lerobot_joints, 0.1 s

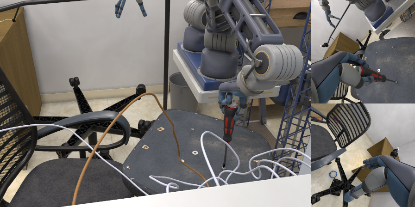R joints -18 -14 11 132 -28 32 50, 521 8 951, 0 0 -100, 100 0 0, 81, tips 13 -10 103, 18 89 104, 3 90 105, -11 90 102. L joints 59 46 -35 76 -145 -106 11, 336 579 851, 2 -4 -100, -30 95 -5, 21, tips 13 -20 104, 20 -52 105, 5 -55 105, -8 -36 47. Torso joints 359. Camera 651 1224 1289, -16 -84 -51, -98 18 1
{"right_j1.pos": -18.2, "right_j2.pos": -13.9, "right_j3.pos": 10.9, "right_j4.pos": 131.8, "right_j5.pos": -28.4, "right_j6.pos": 32.1, "right_j7.pos": 49.7, "right_grip.pos": 100, "right_thumb_x.pos": 12.5, "right_thumb_y.pos": -10.3, "right_thumb_z.pos": 103.3, "right_index_x.pos": 17.8, "right_index_y.pos": 89.0, "right_index_z.pos": 104.3, "right_middle_x.pos": 3.3, "right_middle_y.pos": 89.6, "right_middle_z.pos": 105.3, "right_ring_x.pos": -10.6, "right_ring_y.pos": 89.9, "right_ring_z.pos": 102.2, "left_j1.pos": 58.6, "left_j2.pos": 45.6, "left_j3.pos": -35.2, "left_j4.pos": 75.7, "left_j5.pos": -145.4, "left_j6.pos": -105.8, "left_j7.pos": 11.0, "left_grip.pos": 26, "left_thumb_x.pos": 12.8, "left_thumb_y.pos": -20.2, "left_thumb_z.pos": 104.3, "left_index_x.pos": 19.9, "left_index_y.pos": -52.3, "left_index_z.pos": 104.7, "left_middle_x.pos": 5.2, "left_middle_y.pos": -54.9, "left_middle_z.pos": 104.9, "left_ring_x.pos": -8.3, "left_ring_y.pos": -36.5, "left_ring_z.pos": 47.3, "t1.pos": 358.9}

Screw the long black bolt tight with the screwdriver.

{"right_j1.pos": -18.2, "right_j2.pos": -13.9, "right_j3.pos": 10.9, "right_j4.pos": 131.8, "right_j5.pos": -28.4, "right_j6.pos": 32.1, "right_j7.pos": 49.7, "right_grip.pos": 100, "right_thumb_x.pos": 12.5, "right_thumb_y.pos": -10.3, "right_thumb_z.pos": 103.3, "right_index_x.pos": 17.8, "right_index_y.pos": 89.0, "right_index_z.pos": 104.3, "right_middle_x.pos": 3.3, "right_middle_y.pos": 89.6, "right_middle_z.pos": 105.3, "right_ring_x.pos": -10.6, "right_ring_y.pos": 89.9, "right_ring_z.pos": 102.2, "left_j1.pos": 58.7, "left_j2.pos": 43.2, "left_j3.pos": -38.1, "left_j4.pos": 81.4, "left_j5.pos": -136.2, "left_j6.pos": -101.3, "left_j7.pos": 22.2, "left_grip.pos": 7, "left_thumb_x.pos": 13.4, "left_thumb_y.pos": -41.9, "left_thumb_z.pos": 97.3, "left_index_x.pos": 19.1, "left_index_y.pos": -48.2, "left_index_z.pos": 103.6, "left_middle_x.pos": 4.6, "left_middle_y.pos": -38.9, "left_middle_z.pos": 97.2, "left_ring_x.pos": -8.3, "left_ring_y.pos": -36.5, "left_ring_z.pos": 47.3, "t1.pos": 359.0}
